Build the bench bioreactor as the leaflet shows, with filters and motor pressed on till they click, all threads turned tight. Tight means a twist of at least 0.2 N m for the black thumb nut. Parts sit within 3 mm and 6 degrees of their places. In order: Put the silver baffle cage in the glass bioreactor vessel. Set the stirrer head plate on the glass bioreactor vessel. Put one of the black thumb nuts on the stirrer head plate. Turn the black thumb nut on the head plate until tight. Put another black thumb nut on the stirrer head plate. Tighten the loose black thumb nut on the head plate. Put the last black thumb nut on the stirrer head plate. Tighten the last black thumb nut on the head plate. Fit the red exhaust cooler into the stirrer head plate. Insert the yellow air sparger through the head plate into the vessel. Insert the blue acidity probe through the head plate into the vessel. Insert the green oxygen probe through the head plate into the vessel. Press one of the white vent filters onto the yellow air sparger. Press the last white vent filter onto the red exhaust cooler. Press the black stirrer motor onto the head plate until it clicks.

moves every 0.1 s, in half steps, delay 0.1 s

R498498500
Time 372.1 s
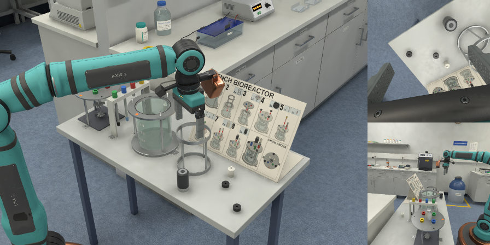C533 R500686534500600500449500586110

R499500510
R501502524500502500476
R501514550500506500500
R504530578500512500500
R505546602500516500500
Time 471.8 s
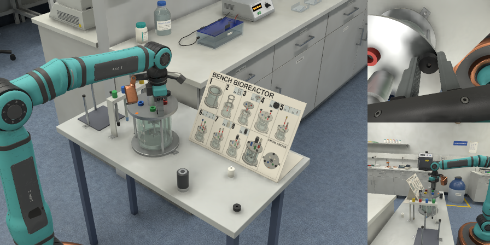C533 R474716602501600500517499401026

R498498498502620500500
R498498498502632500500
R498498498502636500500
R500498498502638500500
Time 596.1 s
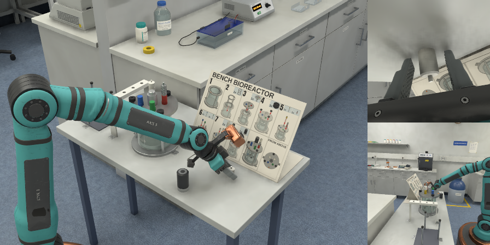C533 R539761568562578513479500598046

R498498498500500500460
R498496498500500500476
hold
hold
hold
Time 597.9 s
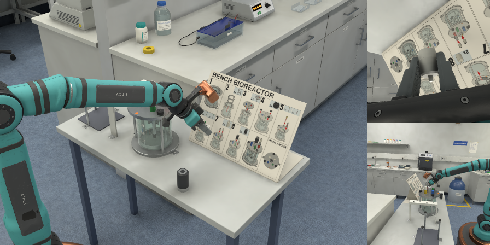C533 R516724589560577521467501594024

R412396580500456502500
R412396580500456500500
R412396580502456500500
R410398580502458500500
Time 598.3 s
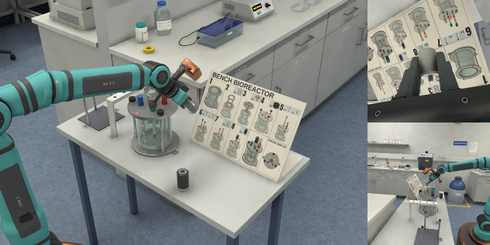C533 R502708602553578533446501584024

R412400580502462500500
R414406578502466502500
R418416575502472502500
R428440564500480502500
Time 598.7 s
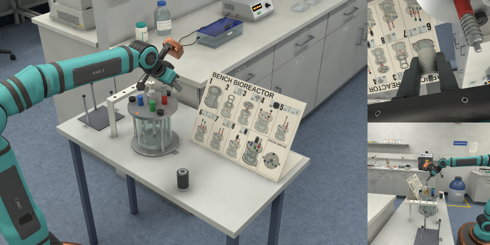C533 R489693614545578544430501571024

R443466550
R463498532500494500500
R480518516
R492522505
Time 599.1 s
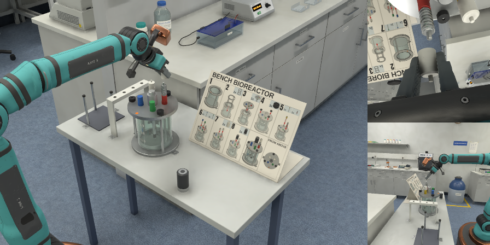C533 R479686623541578547424500565024

hold
R498504498
hold
hold
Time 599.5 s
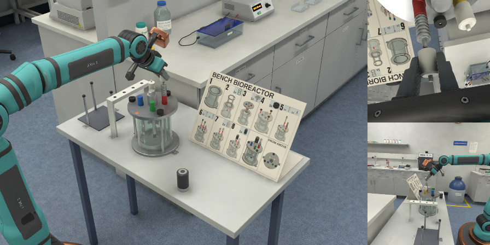C533 R478689624541578548424500565024

hold
hold
hold
R500498496
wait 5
R498502498
R500510500
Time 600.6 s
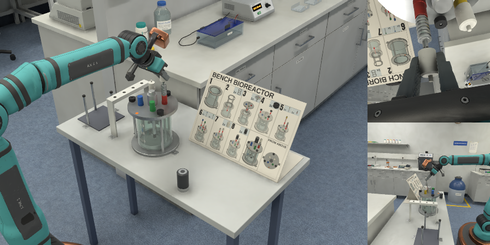C533 R478689624541578548424500565024

R500518498
R500516498
hold
hold
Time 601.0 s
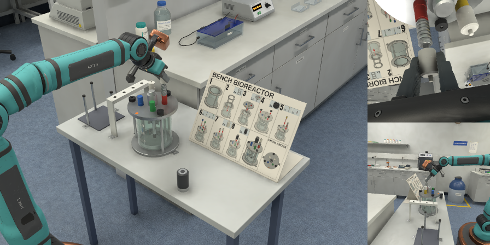C533 R478692624541578548424500565024

hold
hold
R498504500
R498510500
R500518500
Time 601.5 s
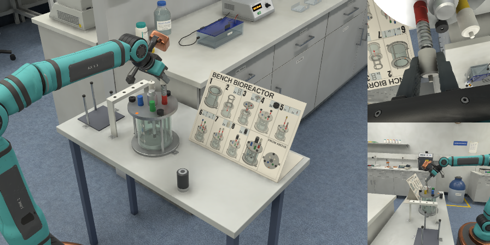C533 R478692624541578548424500565024

R502520502
R502522502
R502526504
R502526504
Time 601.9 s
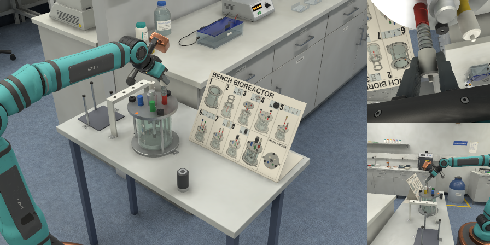C533 R478694624541577548424500565024

hold
R500516502
R500506500
R498502500
R498498498
hold
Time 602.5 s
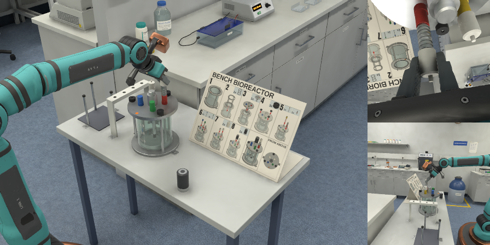C533 R478694624541578548424500565024

R498498498
hold
hold
R498498498500500500513
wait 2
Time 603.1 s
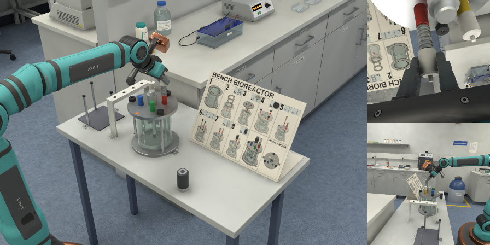C533 R478694624541578548424500565029

hold
R496488496
R491474491
R487460477500500500528
R486452459
